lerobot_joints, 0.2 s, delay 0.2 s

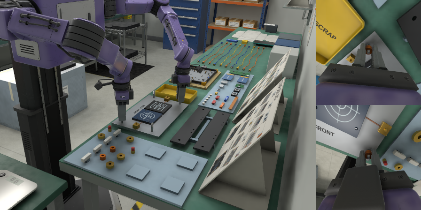R joints 90 6 59 113 -83 -72 92, 289 32 46, 0 0 -100, 62 -79 0, 19. L joints 96 67 52 110 -81 -69 -78, 428 322 47, 0 0 -100, 62 -79 0, 19. Torso joints 820. Base. Camera 846 -834 597, -38 82 -44, 90 44 4
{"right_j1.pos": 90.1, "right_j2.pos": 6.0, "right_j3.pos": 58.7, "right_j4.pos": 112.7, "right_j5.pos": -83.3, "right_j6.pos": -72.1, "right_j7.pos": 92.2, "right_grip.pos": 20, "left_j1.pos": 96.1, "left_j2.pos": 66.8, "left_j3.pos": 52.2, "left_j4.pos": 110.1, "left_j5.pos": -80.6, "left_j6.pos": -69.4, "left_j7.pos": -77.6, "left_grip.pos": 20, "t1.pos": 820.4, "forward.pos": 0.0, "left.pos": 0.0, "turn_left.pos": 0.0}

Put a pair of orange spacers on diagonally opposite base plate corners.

{"right_j1.pos": 88.3, "right_j2.pos": 5.6, "right_j3.pos": 57.9, "right_j4.pos": 111.2, "right_j5.pos": -85.1, "right_j6.pos": -71.5, "right_j7.pos": 82.8, "right_grip.pos": 11, "left_j1.pos": 95.0, "left_j2.pos": 65.4, "left_j3.pos": 51.2, "left_j4.pos": 108.7, "left_j5.pos": -81.7, "left_j6.pos": -66.8, "left_j7.pos": -69.0, "left_grip.pos": 10, "t1.pos": 821.6, "forward.pos": -0.1, "left.pos": 0.0, "turn_left.pos": 0.0}
